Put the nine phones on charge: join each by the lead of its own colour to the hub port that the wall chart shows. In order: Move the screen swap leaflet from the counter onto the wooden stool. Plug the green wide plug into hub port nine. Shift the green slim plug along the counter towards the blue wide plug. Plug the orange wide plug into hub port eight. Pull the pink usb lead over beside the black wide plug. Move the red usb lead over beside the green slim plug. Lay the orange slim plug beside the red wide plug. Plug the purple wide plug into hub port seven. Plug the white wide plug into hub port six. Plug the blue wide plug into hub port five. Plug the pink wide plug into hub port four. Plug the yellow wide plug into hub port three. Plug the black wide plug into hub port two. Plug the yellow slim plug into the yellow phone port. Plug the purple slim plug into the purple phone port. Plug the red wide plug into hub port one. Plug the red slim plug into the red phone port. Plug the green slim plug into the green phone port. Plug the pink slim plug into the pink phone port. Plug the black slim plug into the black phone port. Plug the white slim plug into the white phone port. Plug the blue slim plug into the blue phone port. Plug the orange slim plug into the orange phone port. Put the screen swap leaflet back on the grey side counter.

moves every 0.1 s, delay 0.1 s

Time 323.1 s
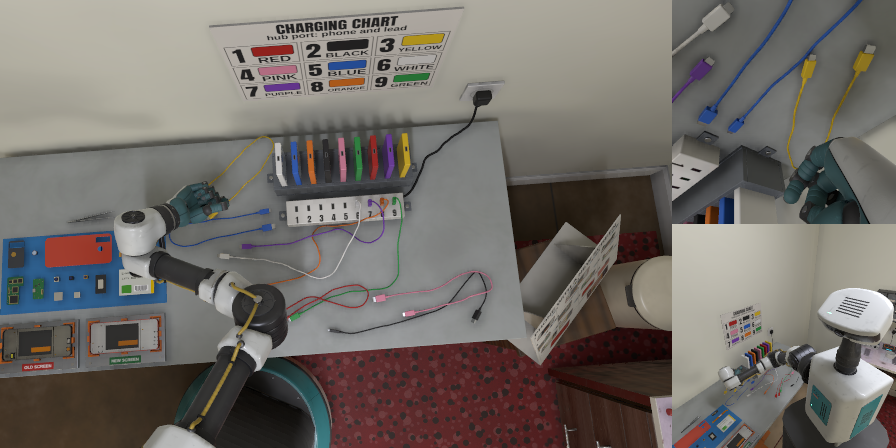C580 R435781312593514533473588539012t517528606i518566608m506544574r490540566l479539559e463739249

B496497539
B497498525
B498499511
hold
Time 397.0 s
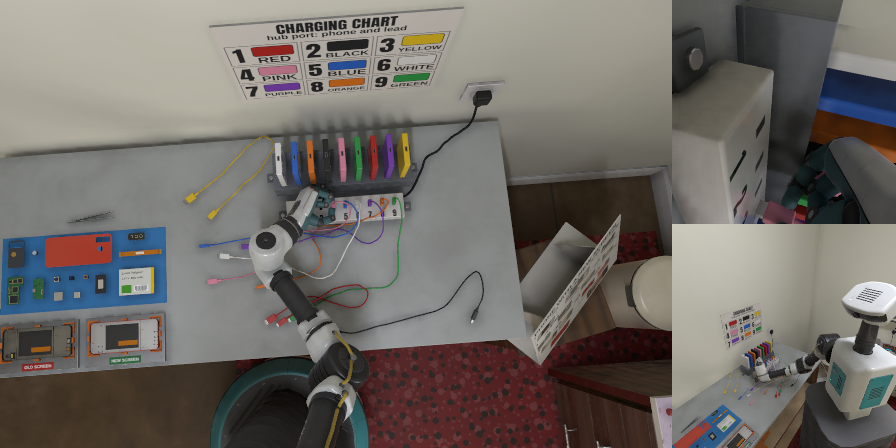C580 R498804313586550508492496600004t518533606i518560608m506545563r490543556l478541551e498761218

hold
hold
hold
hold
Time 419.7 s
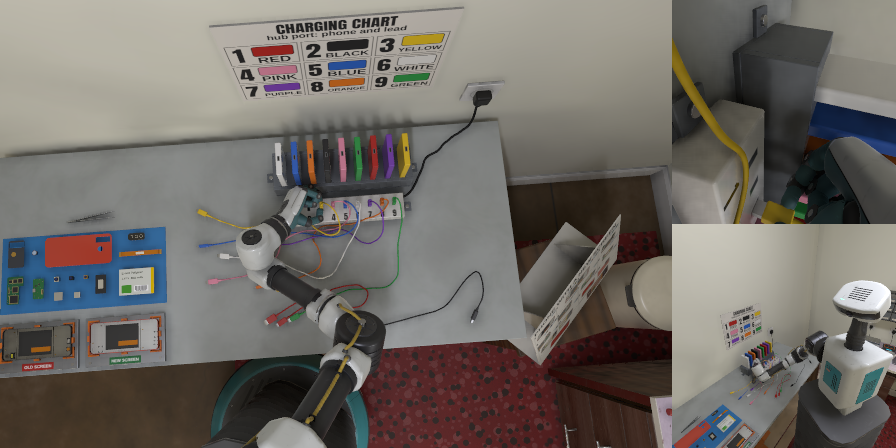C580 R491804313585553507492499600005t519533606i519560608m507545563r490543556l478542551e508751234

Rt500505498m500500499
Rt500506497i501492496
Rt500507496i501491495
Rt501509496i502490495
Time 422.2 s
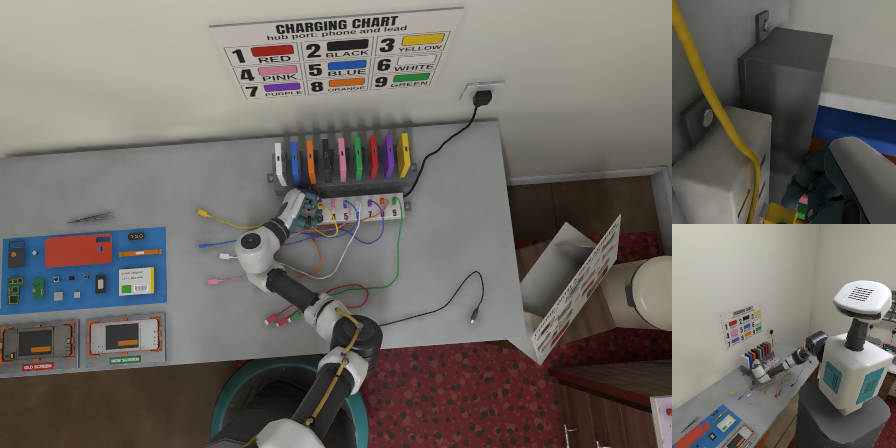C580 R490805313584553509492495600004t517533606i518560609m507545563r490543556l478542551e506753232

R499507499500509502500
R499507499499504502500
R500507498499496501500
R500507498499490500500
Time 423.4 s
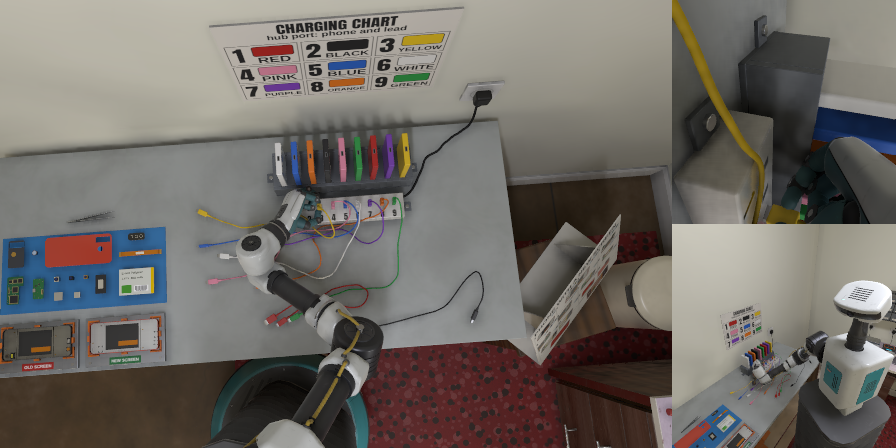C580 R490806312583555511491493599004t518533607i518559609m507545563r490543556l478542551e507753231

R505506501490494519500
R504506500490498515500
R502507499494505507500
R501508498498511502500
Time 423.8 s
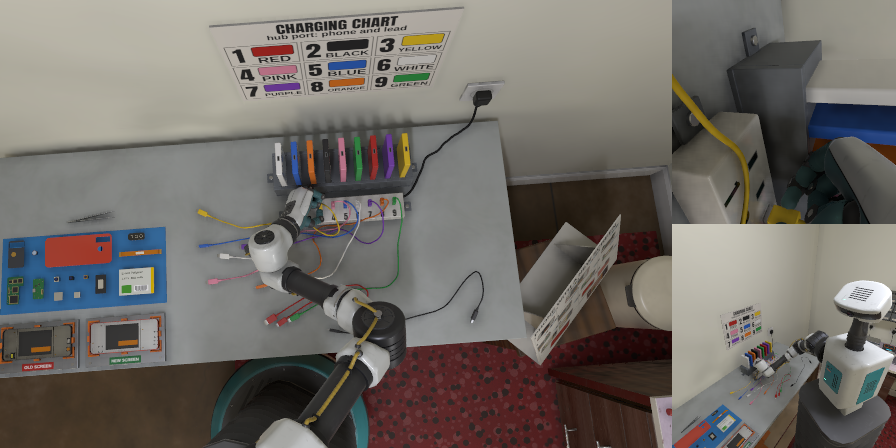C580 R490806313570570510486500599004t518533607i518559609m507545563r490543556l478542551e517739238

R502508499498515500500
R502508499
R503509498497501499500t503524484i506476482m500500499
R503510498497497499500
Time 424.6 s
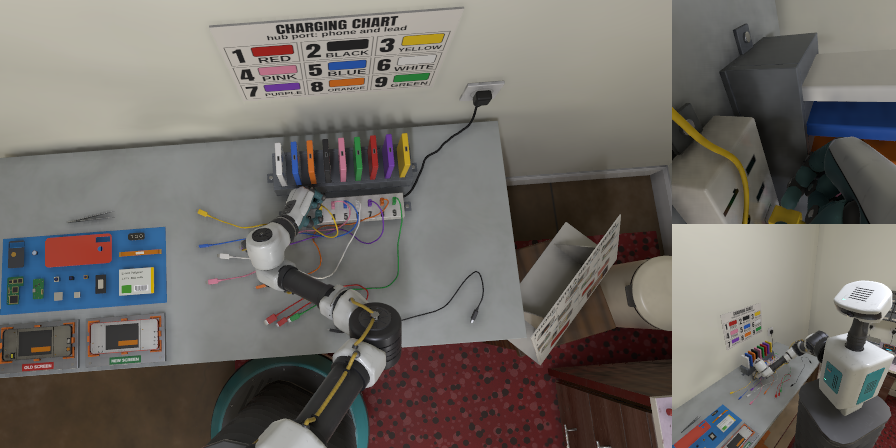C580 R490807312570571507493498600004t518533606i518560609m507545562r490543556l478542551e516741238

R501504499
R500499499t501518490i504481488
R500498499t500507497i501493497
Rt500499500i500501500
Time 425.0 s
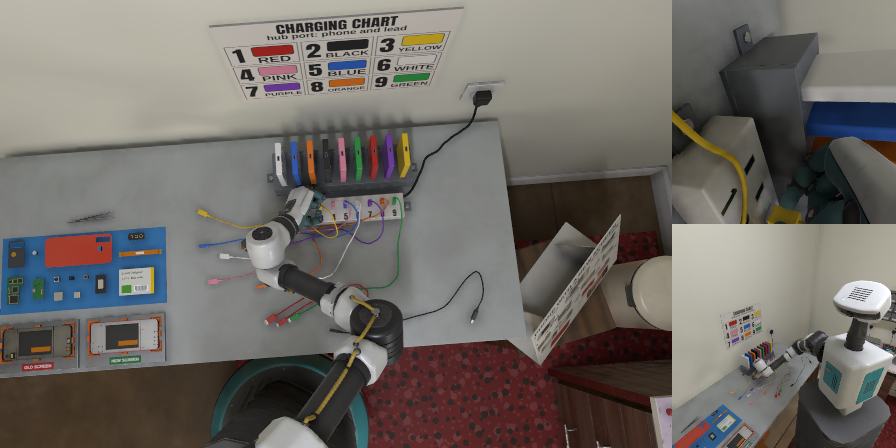C580 R490806312570571505493500600004t519533607i518559609m507545562r490543556l478542551e516739239

Rt500497500i500503500
Rt500495500i500505500
hold
Rt499499500i499503500
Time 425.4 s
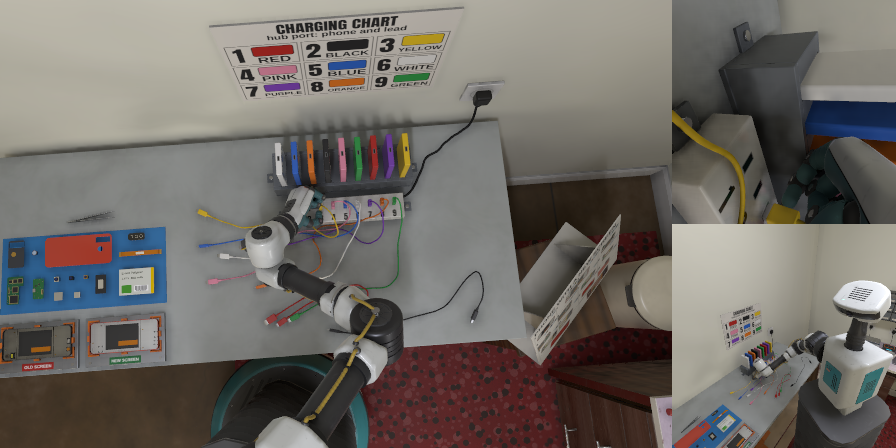C580 R490806312570571505493500600010t519529607i518563609m507545562r490543556l478542551e516739239

Rt500501500i499503500
R499499501
R500495501502500495500
R501491502504501490500
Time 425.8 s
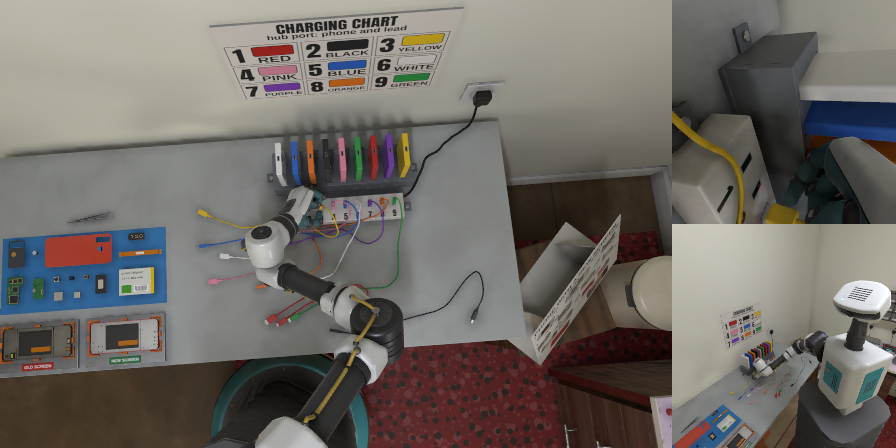C580 R490805312571570505493500600011t518529607i517565609m507545562r490543556l478542551e516739239

R501490501506501486500i500502500m500500501
R501491501508501484500
R501495500505501489500
R500499500502501495500
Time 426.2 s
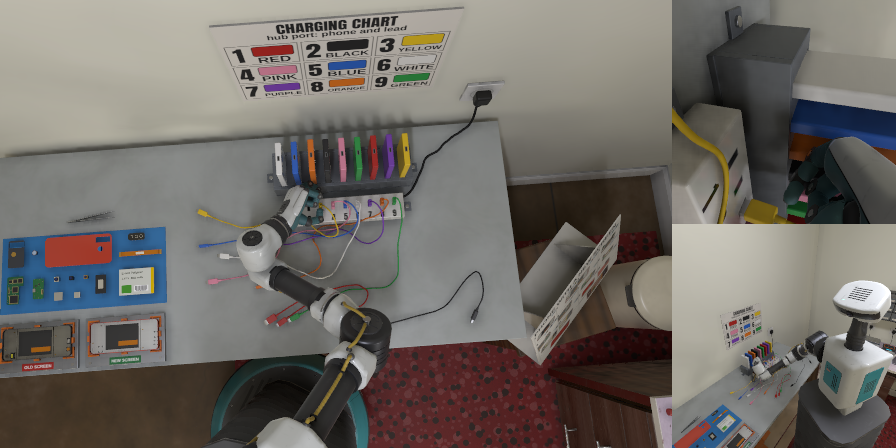C580 R491801313583555509493493600011t519530607i517566609m507545563r490543556l478542551e511748235

Ri499501500
Rt499505500i501494499m500498511r500498510l501497509
hold
R500500500i501494499
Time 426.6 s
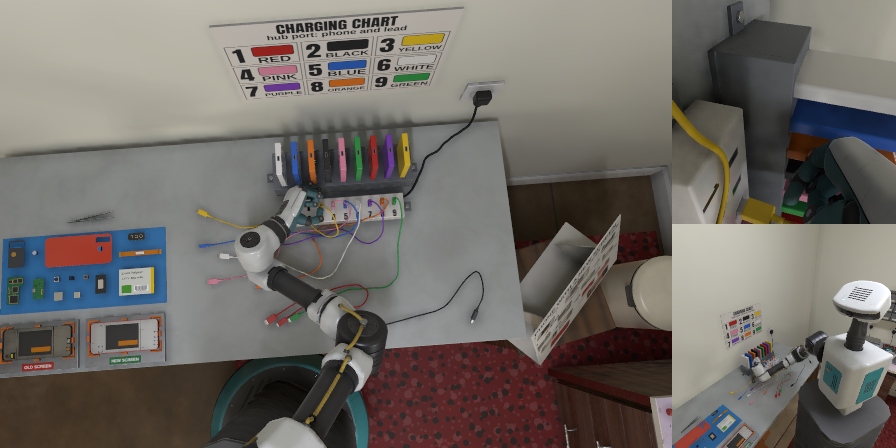C580 R491800313584553510493492599006t518532607i518563609m507543569r490541561l479540555e509750234

Ri501494500l500500502
Ri500495500
Rt500501500i501495500
Rt500502500i501495500
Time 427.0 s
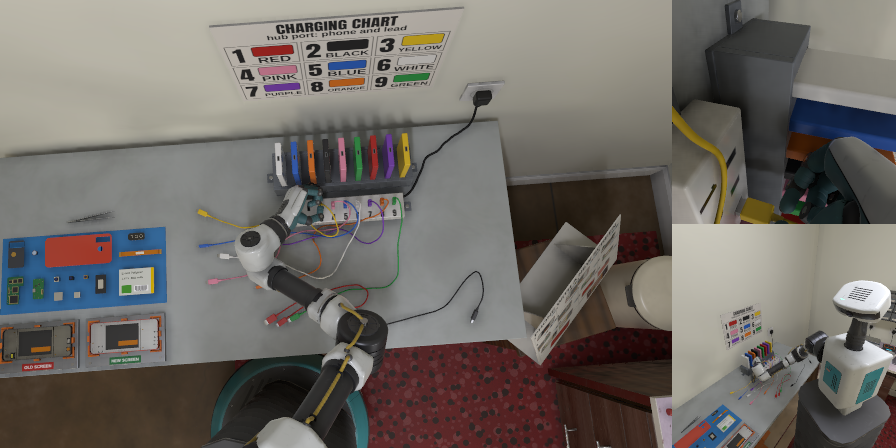C580 R491800313584553509494492600000t518535607i519556608m507543574r490541566l479539560e509750234

Rt500503500i501495500
Rt500504500i500495499
Ri500495498
Rt500505499
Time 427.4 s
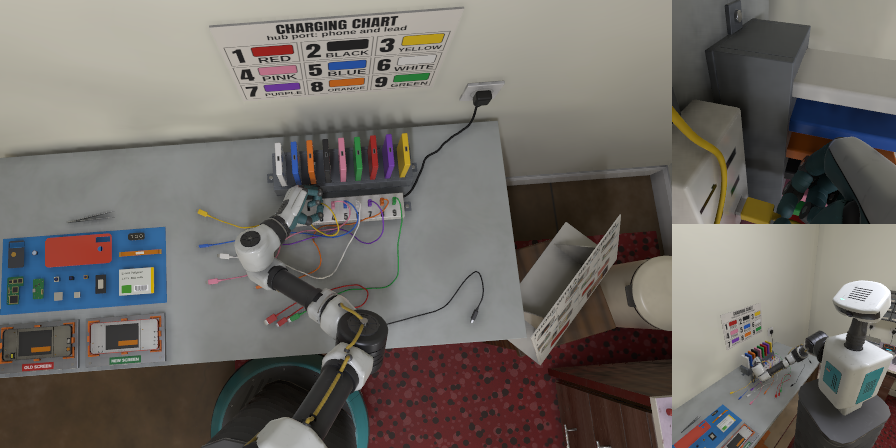C580 R491800313584553509494492600000t518537607i519552609m507543574r490541566l479539560e509750234

Rt500505499
Rt500501499i500499499
Rt501510494i502491494m500500498r500500498l500500499
Rt503518488i504483487m500500497r500500497l500500497
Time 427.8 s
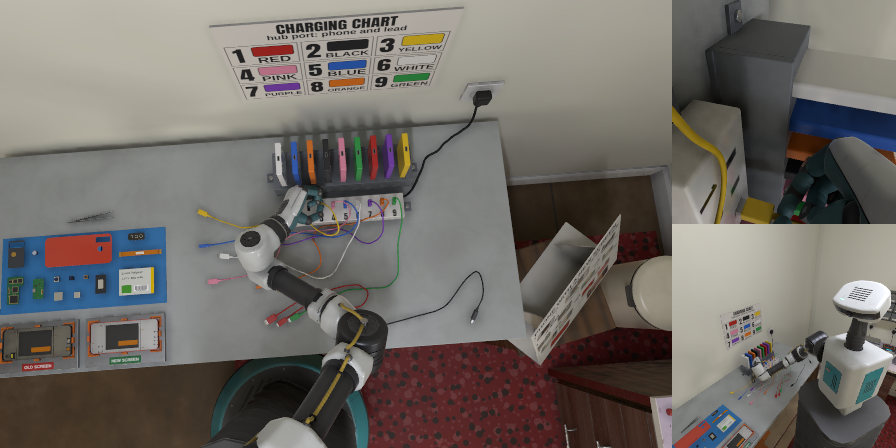C580 R491800313584553509494492600000t517538607i519551608m507543574r490541566l479539560e509750234

Rt504523483i506479482m500500497l501500497
Rt504522484i505480483m500500497r500500497
R499501499m500500497r500500497l501501497
Rm500500497
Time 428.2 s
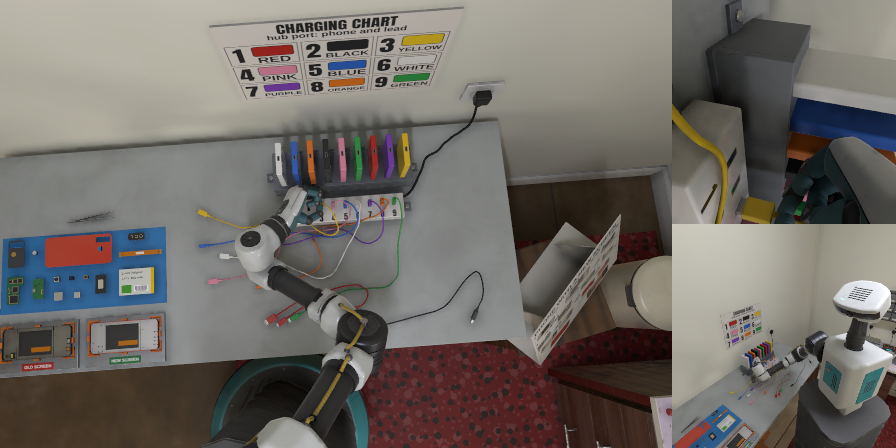C580 R491800313584553509494492600000t518541606i520549607m507543570r490541562l479539557e509750234

Rm500500497r500500497l500500498
Rm500500497l500500498
R499501499m500500497r500500497l500500498
R499502499m500500497l500501498
R500503499r499501498
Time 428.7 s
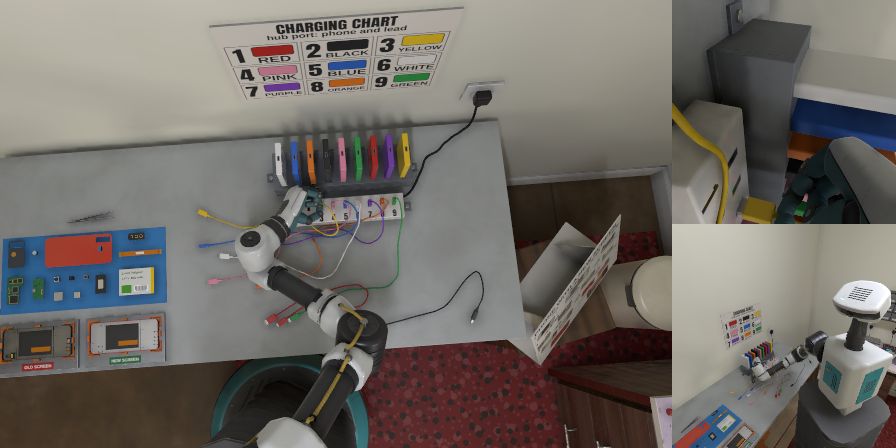C580 R491800313584553509494492600000t518541606i520549607m507543566r491541559l479540553e509750234

R500504499m500501498l500501499
R500506499l500501499
R501508499r500501499
R502511498m500501499l500501499
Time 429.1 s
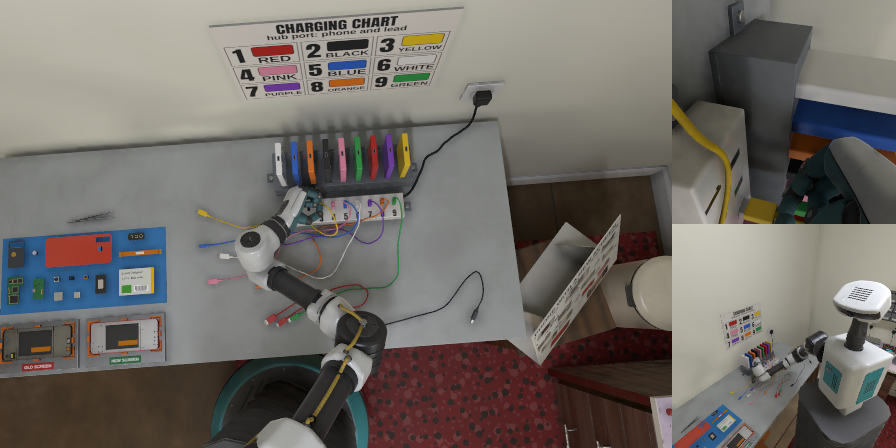C580 R491801313584553510494492599000t517541606i520549607m507544563r490541557l479541552e508750234

R502513498r500501499
R502514498498501501500r500501499
R502511497
R502512497
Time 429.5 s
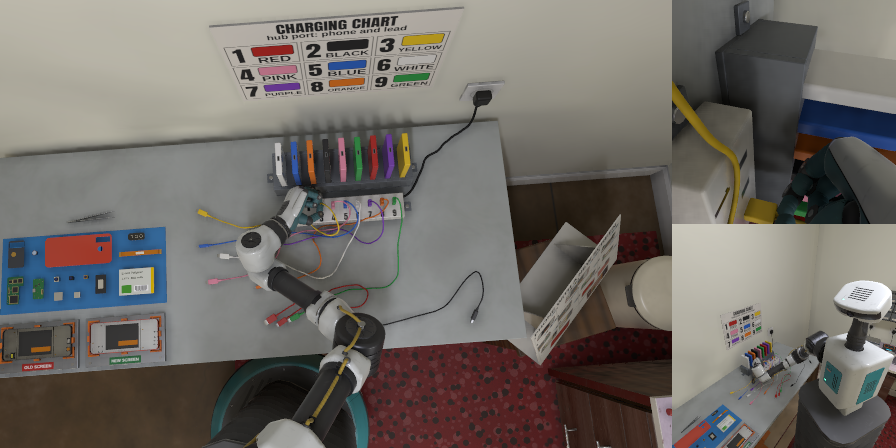C580 R491802313584553509494492599000t517541606i520549607m507545562r490542556l478542551e508751233

hold
hold
R501505498
R500499499i505480484
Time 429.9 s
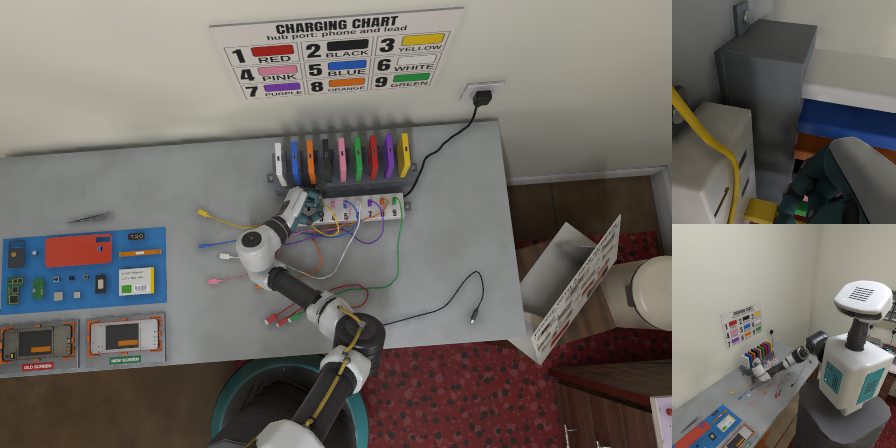C580 R491802313584554509494492600000t517541606i520549607m507545562r490543556l478542551e508751233

R500498499t503515489i503487489m500500502r500499502l500499501
Rt501502498i500501497m499499507r500498506l501498505
Rt500492500i498512500l501498508
R499499499t500490501i498513501m499499509
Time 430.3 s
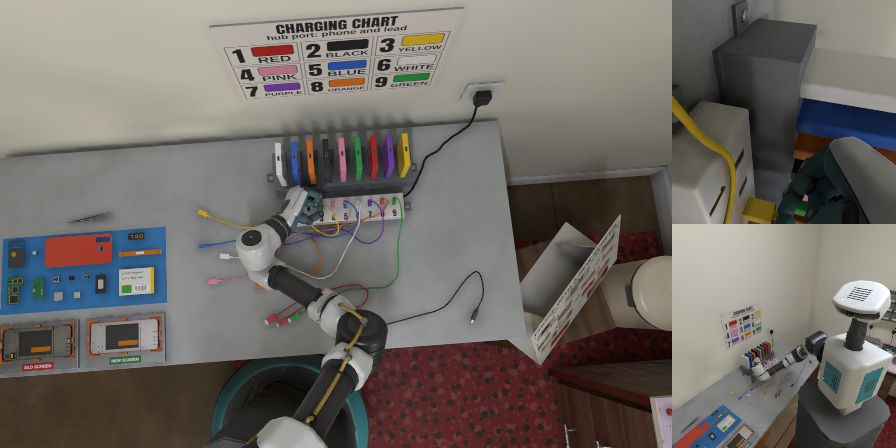C580 R492802313584554508494493600000t517541605i520550606m507545565r490541558l478541552e509750234

Rt500490502i498512502r500500502
Rt500495501i499505501m500499504r500500502l500500502
Rt500499500i500500501m500500502r500500502
R498500500t500501500r500500502
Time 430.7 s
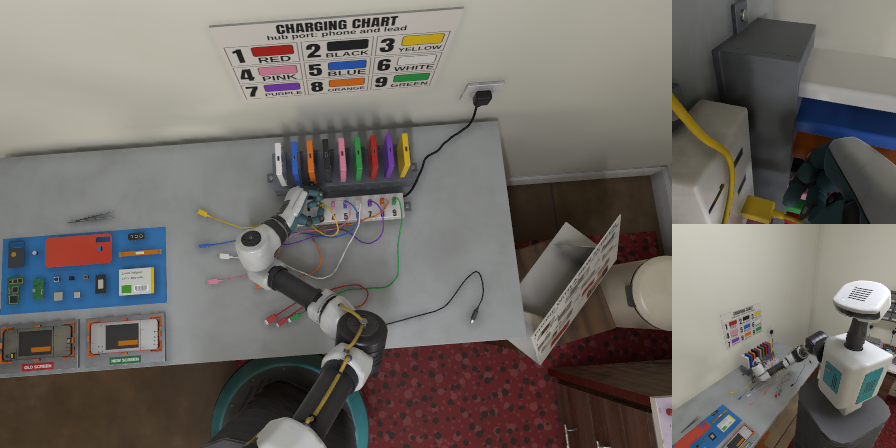C580 R492801313584554508494493600007t517531607i518563608m506543574r490541563l479539559e509750234

R495496499r500500502
R490492498r500500502
R487487496
R485483494t500496500i499503499
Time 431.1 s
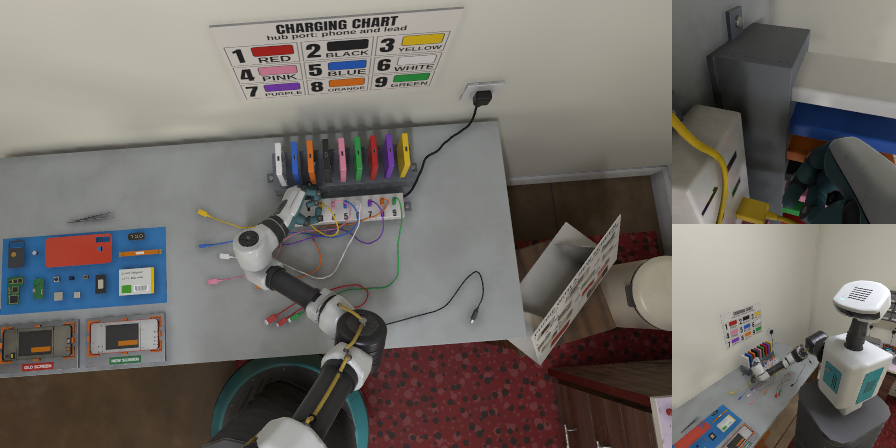C580 R490800313584554509494493600006t517532607i518562608m506543574r490541565l479539560e508750234

R483478492499499500500
R479476490496498500500t500497500
R476481486488493502500i500501500
R471488483480488504500
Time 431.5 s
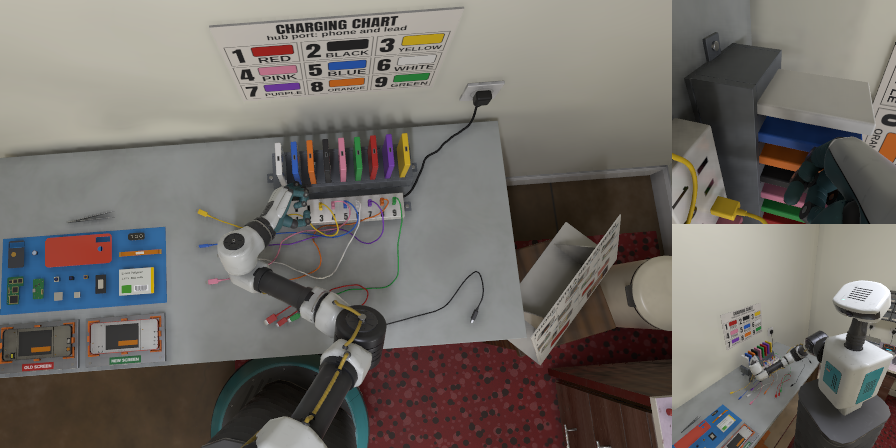C580 R483791310584554509493495600011t517528607i517565608m506543575r490541566l479539560e508748236

R467494483475485506500
R462496484472484508500
R459497485471483509500
R458498485470483510500
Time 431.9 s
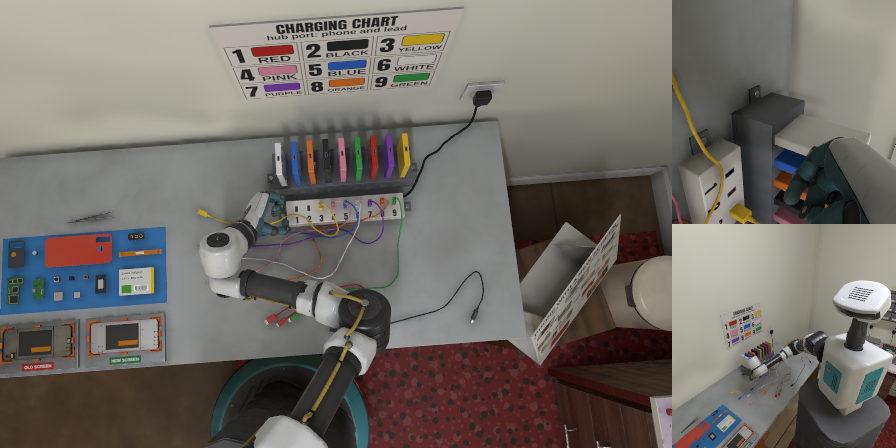C580 R469788303577564505472527592011t517528607i518565608m506543575r490541566l479539560e510738245

R459498486471483511500
R460497486471483512500
R462496485472483514500
R464495485472483515500
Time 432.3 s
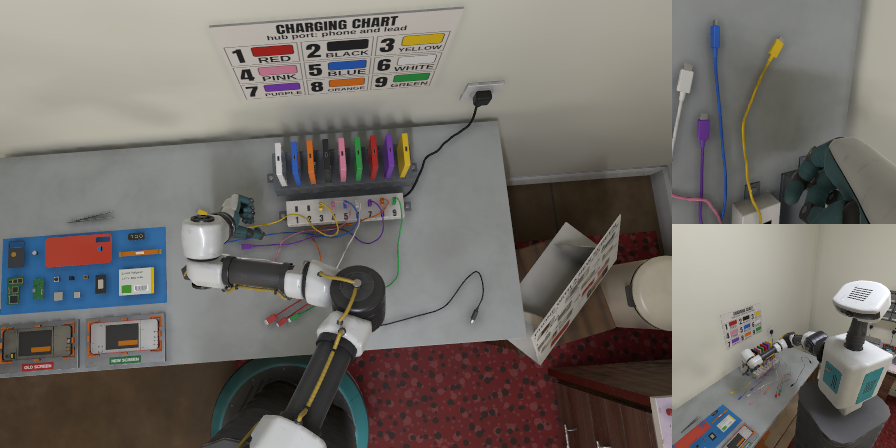C580 R452787297567574495445554564011t517528607i518565608m506543575r490541566l479539560e507727254

R468494485473484516500
R470493484474484518500
R474492482475484520500
R476492482476485520500
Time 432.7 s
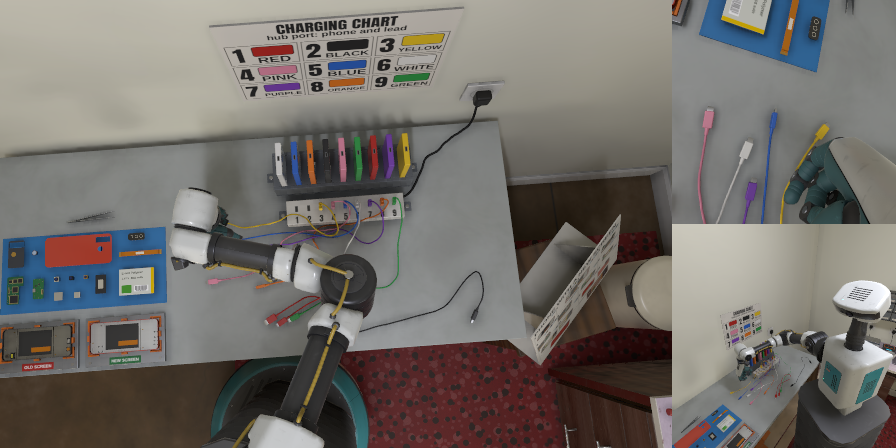C580 R438784290552583479421556524011t517528607i518565608m506543575r490541566l479539560e503722258

R480492483479488519500
R484494484483490517500
R491495489488493512500
R494497492491495509500
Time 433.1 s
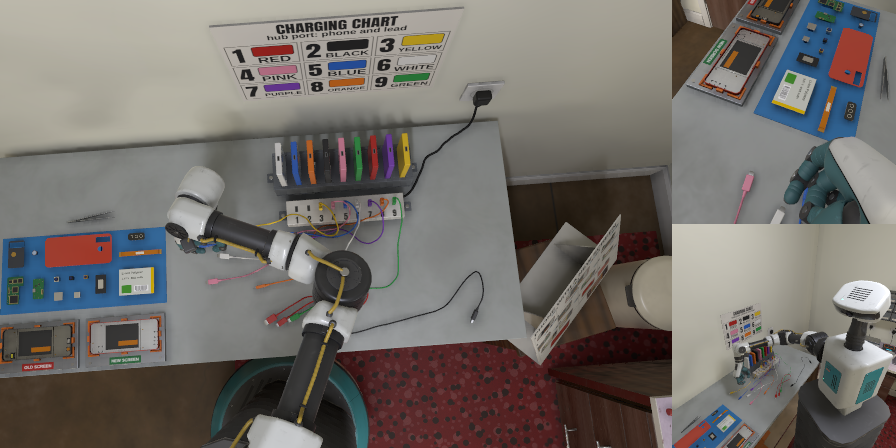C580 R429781282535585462407535493011t517528607i518565608m506543575r490541566l479539560e500722260

R496499495
hold
R500500499500500500500
R500500499
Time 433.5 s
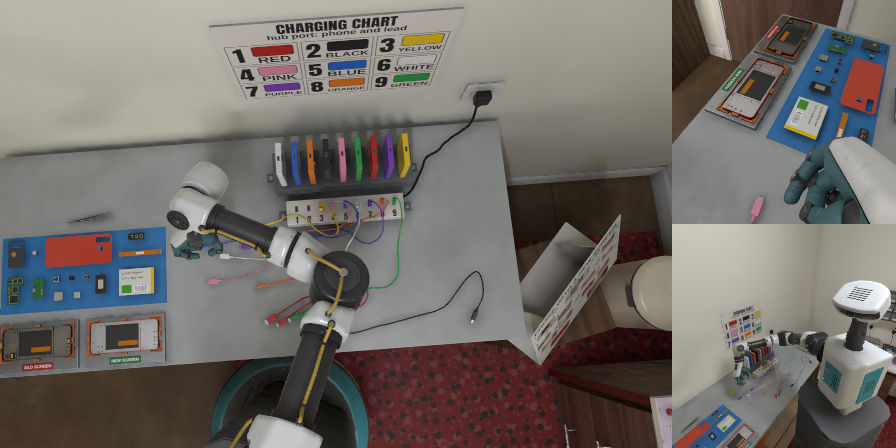C580 R427780280530585457405527487011t517528607i518565608m506543575r490541566l479539560e499723260

R500501499
hold
hold
B499499498
B496497494
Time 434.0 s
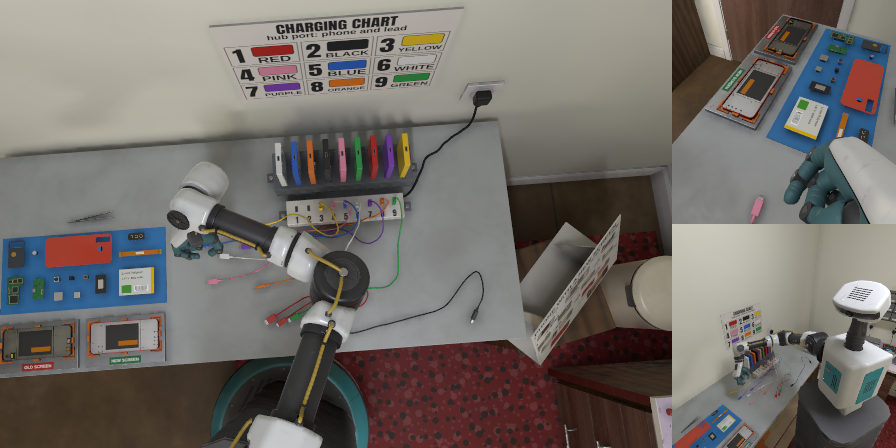C580 R427780280530585457405527486011t517528607i518565608m506543575r490541566l479539560e499723260

B491494487
B486491479
B481488472
B477485466
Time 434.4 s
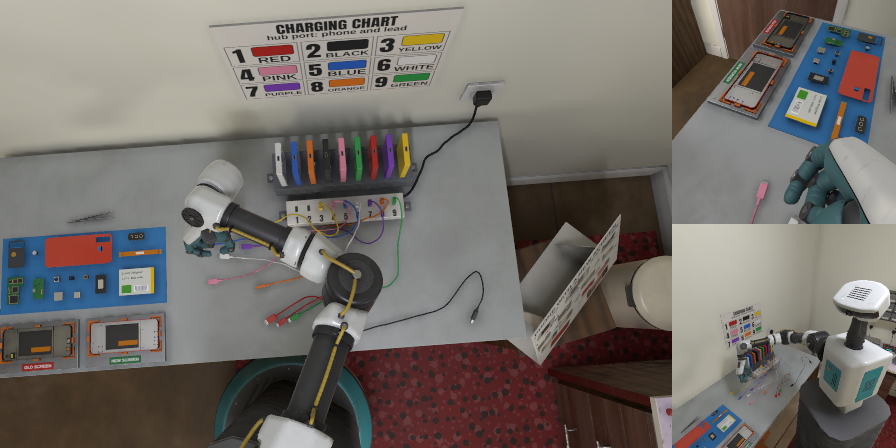C580 R436780282529585455404527490011t517528607i518565608m506543575r490541566l479539560e507723258

B473482460
B471481456
B468479452
B465478448
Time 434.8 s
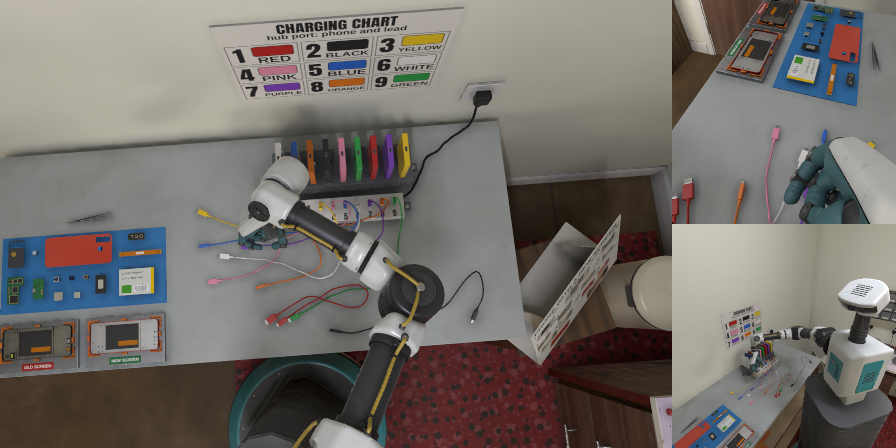C580 R466780284523585452404527501011t517528607i518565608m506543575r490541566l479539560e534723252

B463477445
B462476444
B463476444
B463477444
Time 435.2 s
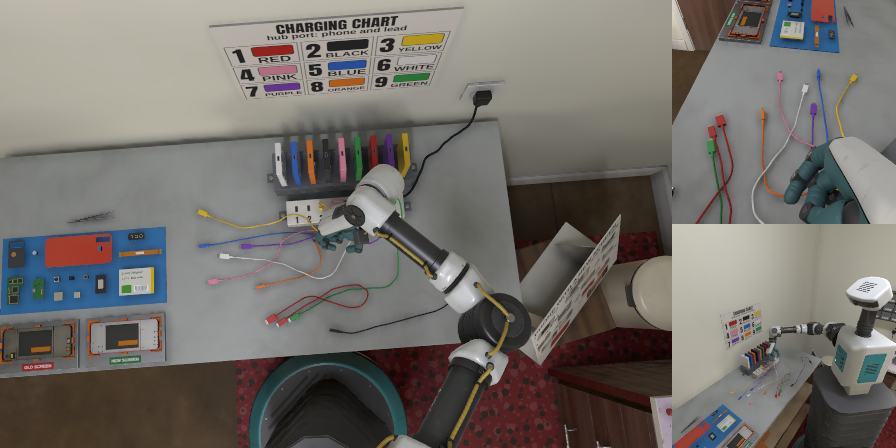C580 R507780281515585449405527517011t517528607i518565608m506543575r490541566l479539560e569723239

B463477445
B465478448
B467479451
B470480455
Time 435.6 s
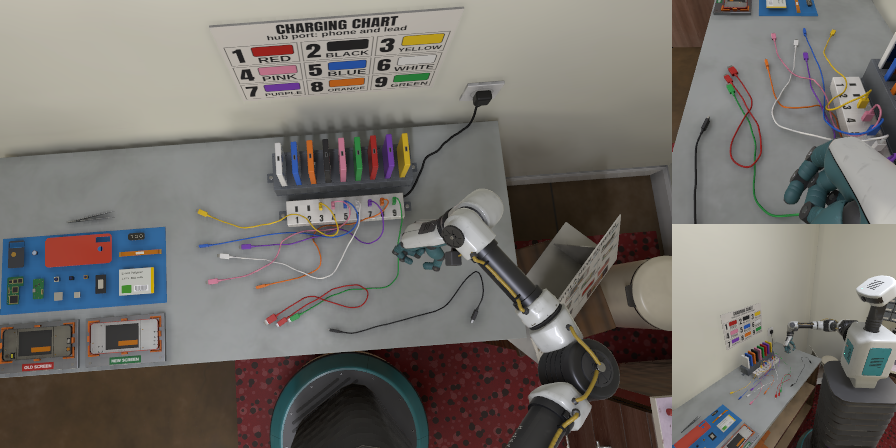C580 R547780272506585448409527533011t517528607i518565608m506543575r490541566l479539560e602723220

B473482459
B477485465
B481488471
B485490478
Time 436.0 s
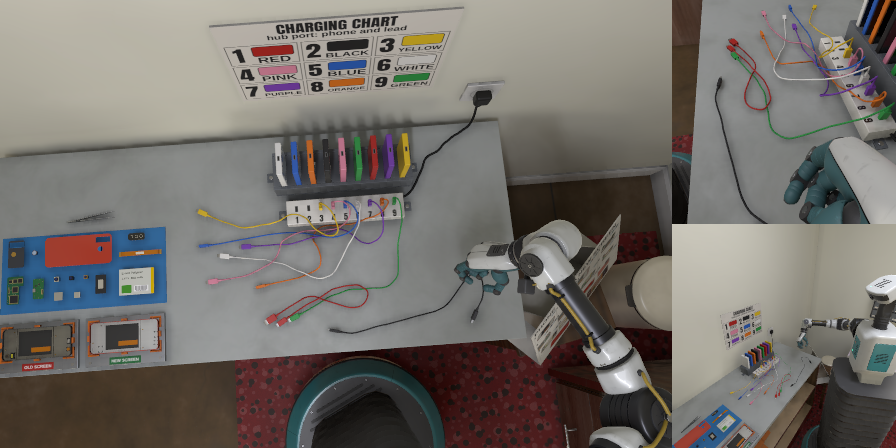C580 R577780260499585447414526544011t517528607i518565608m506543575r490541566l479539560e624723202

B490493485
B495496492
hold
hold
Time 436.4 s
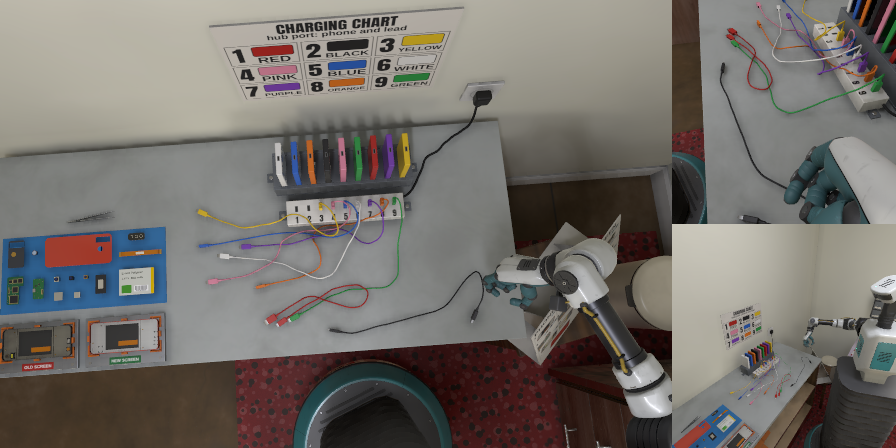C580 R588780254497585447416526548011t517528607i518565608m506543575r490541566l479539560e633723194

hold
hold
hold
R499511500502499504500
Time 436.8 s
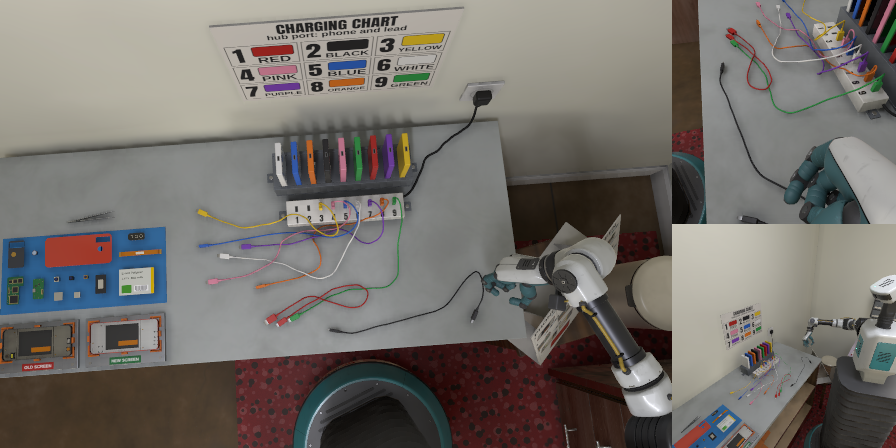C580 R588780254497585447416527548011t517528607i518565608m506543575r490541566l479539560e632723194

R498523502504498508500
R497536503506497513500
R497544502507497516500
R495546497507497514500
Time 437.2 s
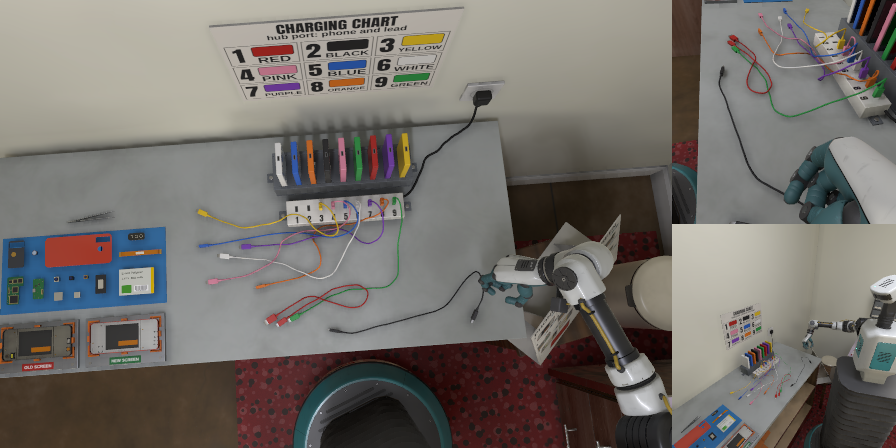C580 R587788255489587451413515547011t517528607i518565608m506543575r490541566l479539560e630729193

R493542493506498511500
R493532491
R495521492
R497511495
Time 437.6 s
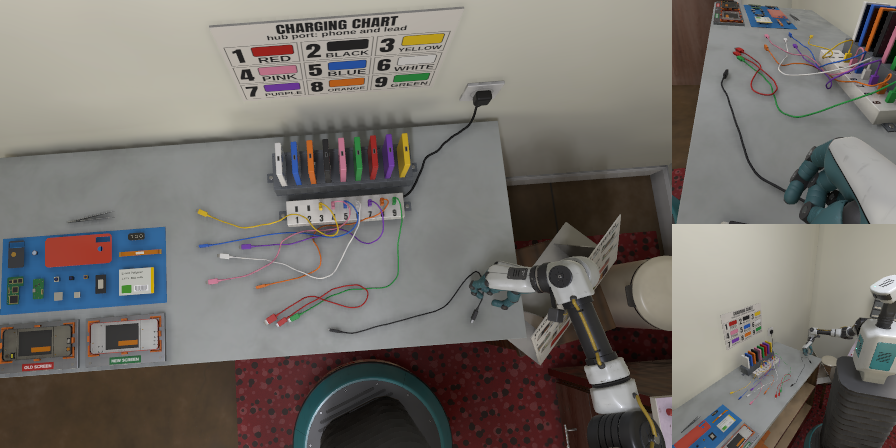C580 R585805254476587458411497545011t517528607i518565608m506543575r490541566l479539560e623740190

hold
R500501499
hold
R499501498501499500500t500505500i500495500
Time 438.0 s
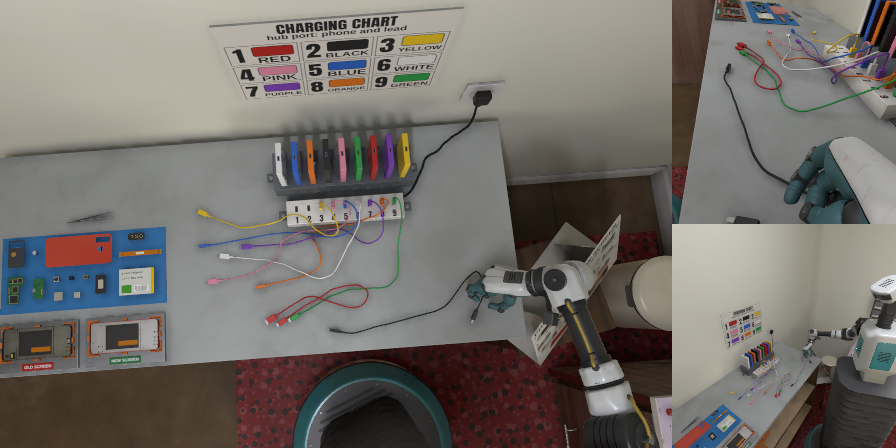C580 R584808252476587458411497545011t517528607i518565608m506543575r490541566l479539560e623742190

R495506491505498498500
R491511483508496496500i500495500
R491512482508496497500t500502500i500495500
R493511487506498498500i501495500
